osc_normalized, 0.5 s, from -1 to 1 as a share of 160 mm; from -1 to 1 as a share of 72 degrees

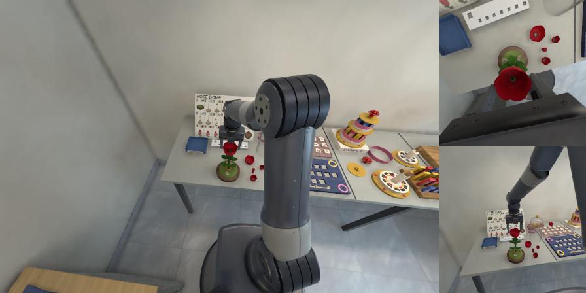R 503 156 240, -1 0 -100, 0 -100 0, 75. Base. Head 6 50. Camera 17 162 824, 63 6 -77, 10 -100 0

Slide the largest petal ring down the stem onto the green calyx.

[0.001, -0.002, -0.155, 0.000, 0.000, 0.000, -0.33, 0.000, 0.000, 0.000, 0.000, 0.000]
